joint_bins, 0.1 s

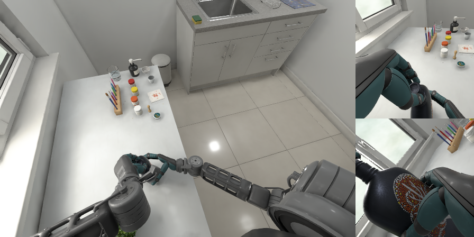R joints -20 13 -16 100 118 -30 -28, 407 -36 127, 13 99 -5, 99 -13 2, 96, tips 16 -12 122, 22 113 119, 5 112 123, -12 111 120. L joints 81 28 -100 130 32 -85 129, 407 -36 274, 10 -39 -92, -97 -23 0, 21, tips 15 -29 124, 21 -64 125, 4 -66 125, -13 -60 122. Torso joints 426. Base. Camera 211 -46 815, 39 -35 -85, -67 -74 0

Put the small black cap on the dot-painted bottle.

128 128 128 128 128 128 128 252 128 128 128 128 128 128 128 128 128 128 128 128 130 122 129 123 136 122 123 17 128 128 128 128 128 128 128 128 128 128 128 128 128 128 128 128
